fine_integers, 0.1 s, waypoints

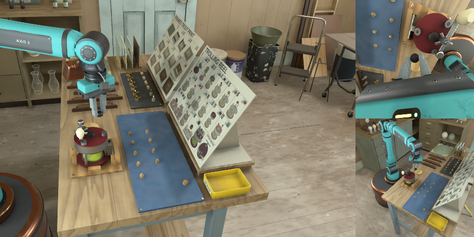R 481 -370 156, 1 1 -100, -99 -13 -1, 22. Camera 113 -1252 742, 53 65 -54, 80 -60 6
48127,-36974,15586,-23507,20675,-21,2195

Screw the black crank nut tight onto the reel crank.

42249,-39143,17271,-26179,17382,4,20
